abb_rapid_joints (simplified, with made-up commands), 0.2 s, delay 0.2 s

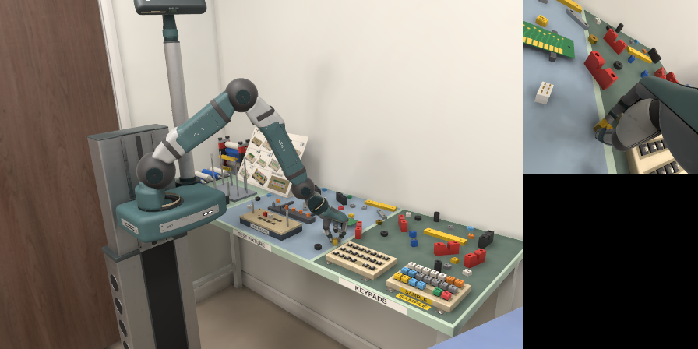R joints -57 47 109 -13 6, 356 483 883, -5 4 -100, 62 78 0, 3, tips 16 33 124, 16 58 125, 7 45 63. Torso joints 711. Base. Camera 1138 -514 1518, -72 63 -30, 67 74 -6
MoveAbsJ [-56.6,46.9,109.3,-13.4,6.4], v10, fine, tool0;
g_MoveTo 3.0;
Set_thumb [16.2,33.5,124.0];
Set_index [15.8,58.0,125.1];
Set_middle [6.8,45.0,62.5];
Set_torso [711.3];
Set_base [0.0,0.0,0.0];

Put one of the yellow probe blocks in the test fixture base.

MoveAbsJ [-57.4,47.2,108.7,-13.2,-8.9], v20, fine, tool0;
g_MoveTo 0.0;
Set_thumb [16.2,43.0,121.3];
Set_index [17.2,48.7,122.0];
Set_middle [6.8,45.0,62.4];
